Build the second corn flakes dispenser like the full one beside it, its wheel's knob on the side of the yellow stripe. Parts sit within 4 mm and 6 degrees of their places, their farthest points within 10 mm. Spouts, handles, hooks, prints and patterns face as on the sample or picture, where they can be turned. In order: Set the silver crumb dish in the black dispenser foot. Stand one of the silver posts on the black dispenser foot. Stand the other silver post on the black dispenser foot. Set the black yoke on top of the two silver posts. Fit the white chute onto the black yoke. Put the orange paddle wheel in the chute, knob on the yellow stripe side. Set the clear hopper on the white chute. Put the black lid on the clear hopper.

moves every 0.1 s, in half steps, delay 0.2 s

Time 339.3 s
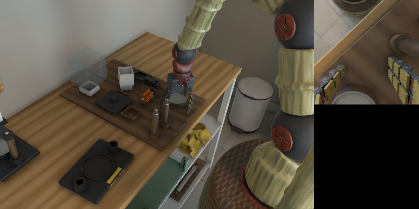C540 R532703482500600500404500471090e553542435

R501482534
R501492554
R502496565
R502492571
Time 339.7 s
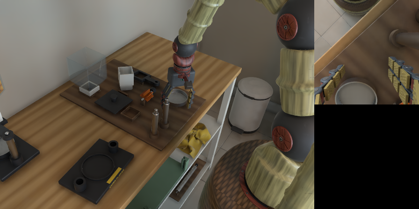C540 R532699489500600500404500471099e555542437

R504490568503500501500
R504502556
R502518537502498499467
R499524517
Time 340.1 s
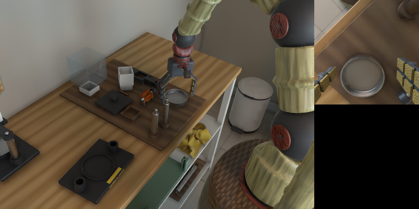C540 R533699504500600500404500471124e556547443

R499522504
hold
R501500496
hold
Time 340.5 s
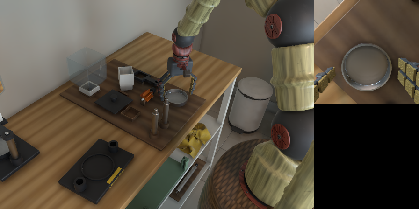C540 R533704507500600500404500470114e555552446

hold
hold
R499482498
R499466498
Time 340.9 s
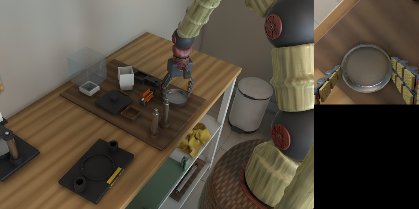C540 R533704507500600500404500470099e555551446

R499450498
R501438496
R496422495
R490414489
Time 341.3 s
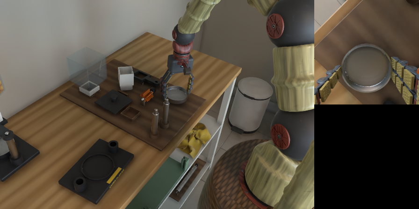C540 R533696507500600501404500470098e557545442

R467420471
R444438453
R427476440
R420512432
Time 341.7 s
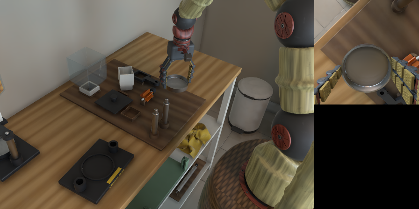C540 R526679501500600501404500470098e555535433

R421532427
R424530424
R429524418
R431514413
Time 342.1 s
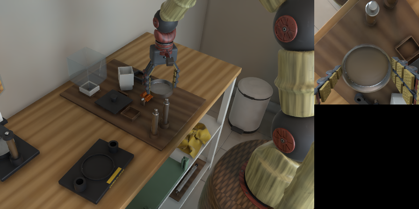C540 R511683489501600500404501471098e545536427

R434508410
R438506407
R439500404
R443496403
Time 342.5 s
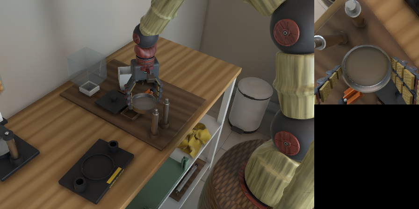C540 R495687470501600501404501471098e537535418

R445494403
R448494401
R449492403
R451492403
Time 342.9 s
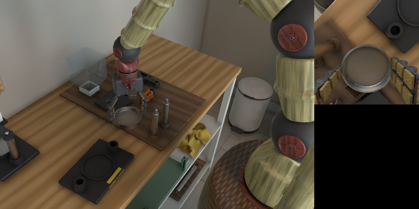C540 R481686446500600501404501470098e530533407

R454494399
R457494401
R462498409
R469506424
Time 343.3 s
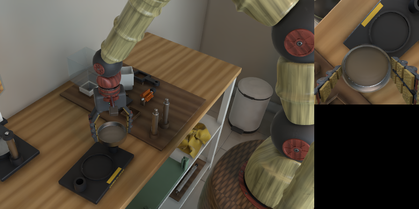C540 R471686427501600501404501470098e525532395

R478522446
R485532467
R493534485
R501526496
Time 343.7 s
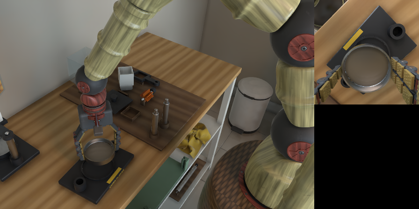C540 R464689412500600501405501470098e519535390

R504512501
R504500501
hold
hold
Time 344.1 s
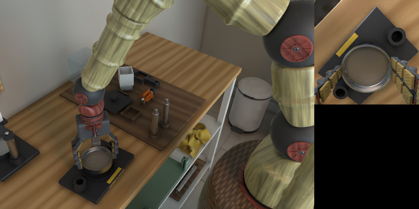C540 R463695411500600500404500470098e517537391

hold
hold
R503496501
R503496503
hold
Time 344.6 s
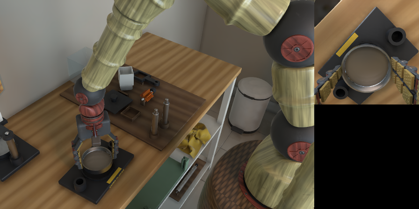C540 R463695411500600500404500470098e517537391

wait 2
R504498499
R504502499
R503506501
R503508501
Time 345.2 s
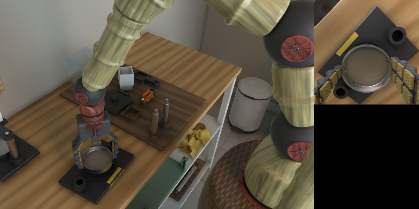C540 R463695411500600500404500470098e517538391

R503508501
R502508499
R502508499
R503508501
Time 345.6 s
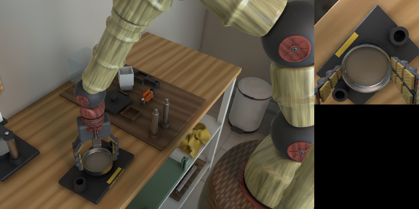C540 R463697412500600500404500470098e515539391

R503506501
R504506501
R504508499
R504508499
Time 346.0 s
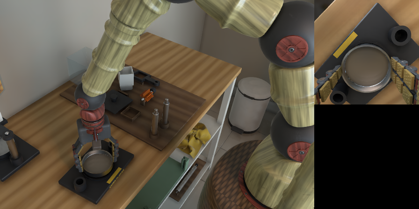C540 R463700412500600500404500470098e514541392

R504506499
R504504501
R506506498
R502496499
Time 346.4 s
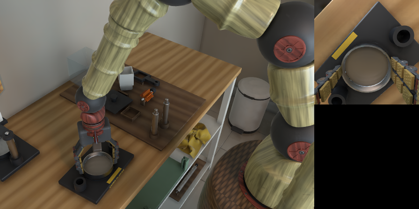C540 R463702412500600500404500470098e513542392

hold
R503496501
hold
hold
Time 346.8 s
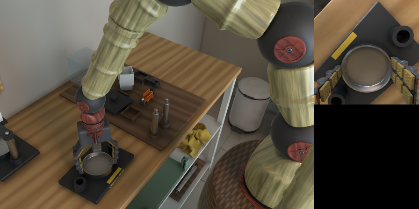C540 R463702412500600500404500470098e513542392

hold
R502496499500500500515
hold
hold
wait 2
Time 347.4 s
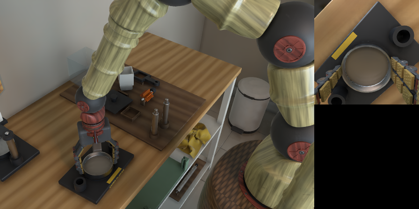C540 R463702412500600500404500470100e513542392

hold
hold
hold
R503492501
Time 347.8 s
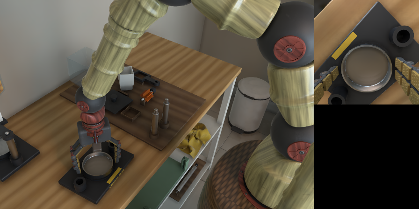C540 R463702412500600500404500470114e513542392

R503480501
R504464501
R504450499
R502438499
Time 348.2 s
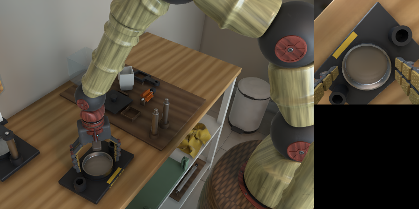C540 R464697412500600500404500470114e515540392

R503422501
R511412509
R527408523500498500500
R546418537500494500460
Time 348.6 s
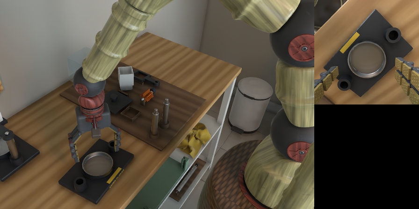C540 R464683412500600500404500470113e524530389

R566448554499490498460
R579476567499488498460
R585482573499486498500
R585476573501486497500
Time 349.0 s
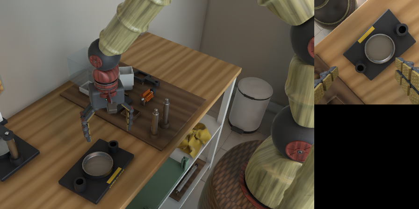C540 R477671423499600500407499464113e537521391

R587472570501488497460
R583474567501488497460
R578476565502488499460
R570480559502490499460
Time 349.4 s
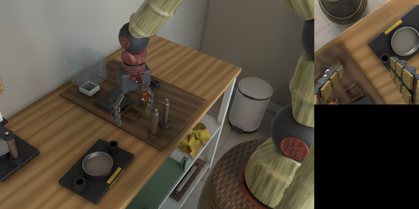C540 R495666438499600499411499455088e548517395

R559486550501492497460
R545488540501492497465
R532492527
R523494518502496499500
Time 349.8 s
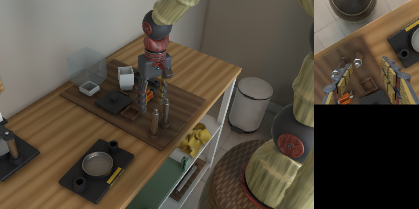C540 R507663449499600499414499449051e555516397

R513496508
hold
hold
hold
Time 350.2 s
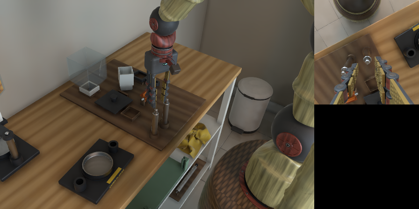C540 R510662451499600500415499447034e557515398

hold
R501512497
R499526498
R499540498
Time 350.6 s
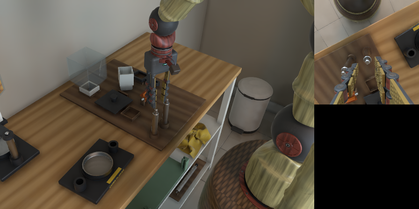C540 R510663451500600500415500448034e556516398

R500542500500500500465
R502536499
R502520499
R503508497
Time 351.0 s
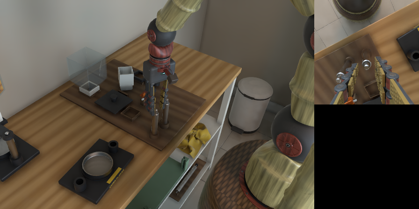C540 R510673451500600500415500448034e552520403

hold
hold
hold
hold
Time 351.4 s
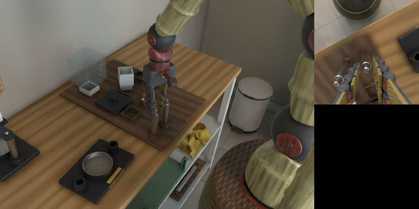C540 R510674451500600500415500448015e551521404

hold
R502482499
R502466499
R502450499
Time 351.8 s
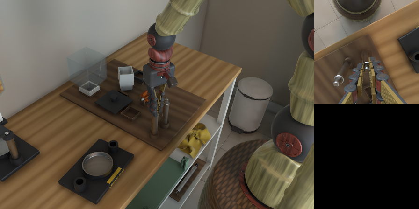C540 R510672451500600500415500448009e552520403

R498444494
R480450479
R461466458
R442488439
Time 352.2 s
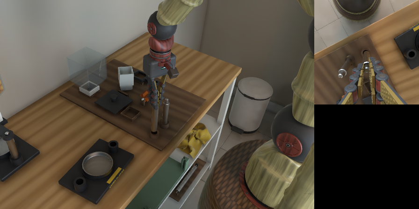C540 R507662448500600500415500448009e555515397

R432506428500500500500
R428510423
R427504421
R427494419
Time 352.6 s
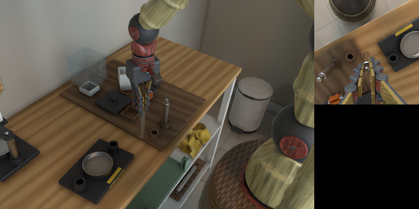C540 R491663432501600501415501448009e549516391

R427486419
R427482421
R427482421
R427486421
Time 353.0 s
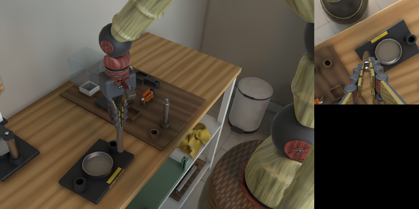C540 R475660415501600501415501448009e543516385

R428490423
R434494429
R444498439
R456502451
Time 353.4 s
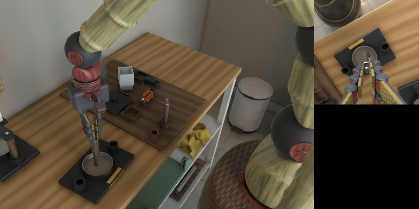C540 R461659400501600501415501448009e535519379

R465506463
R480512477
R493516492
R502510499
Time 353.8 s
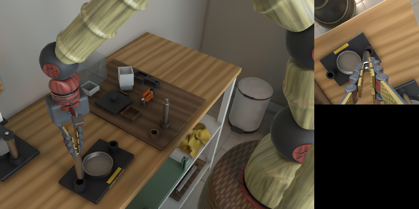C540 R452661392501600500415501448009e529522376

hold
hold
hold
hold
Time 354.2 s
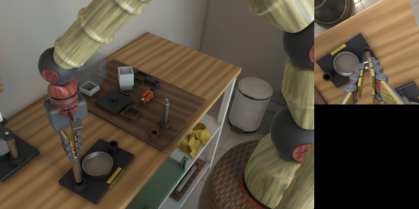C540 R452663392500600500415500448009e528522376

R502496499
R504498499
R506502500
R506506500
R506508500
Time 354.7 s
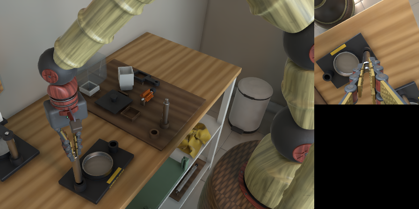C540 R452664392500600500415500448009e528522376

R504508499
R504508499
R504508501
R504512501
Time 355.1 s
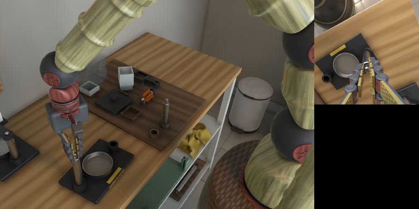C540 R453666391500600500415500448009e527523376

R504514501
R504516501
R504518501
R506520500
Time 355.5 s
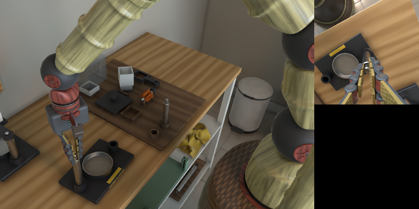C540 R453667392500600500415500448009e526524377

R506520498
R506518498
R506518500
R506520500
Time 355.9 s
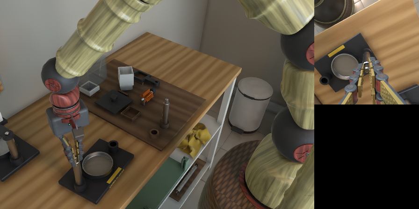C540 R453670392500600500415500448009e524525377

R506520500
R508520499
R508518499
R510522499
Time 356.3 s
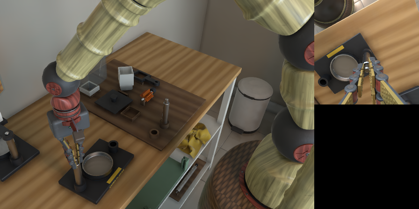C540 R453672392500600500415500448009e523526377

R512526498
R512530498
R514536497
R516538497
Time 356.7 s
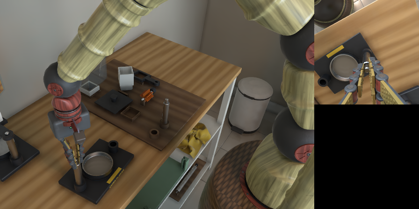C540 R453672392499600500415499448009e523527377

R502496499500500500500
hold
hold
hold
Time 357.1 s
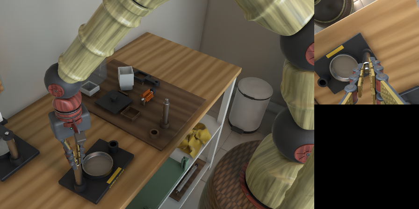C540 R452672392500600500415500448009e523527377

hold
hold
R503494501497500499500
R503494501497500499515
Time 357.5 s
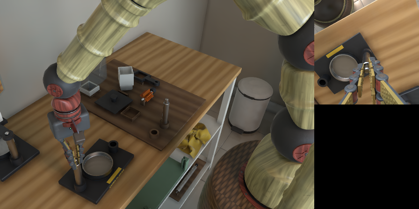C540 R453672392499600501415499448009e524526377

hold
hold
hold
hold
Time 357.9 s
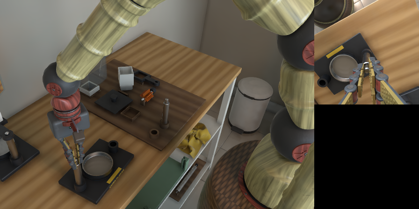C540 R453672392500600500415499448009e523526377

hold
hold
hold
R502494499
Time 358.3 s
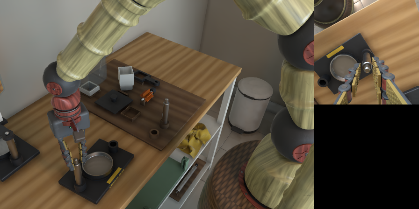C540 R453672392500600499415499448024e524526377

R502482499
R504466501
R504452501
R508444506
R525452523
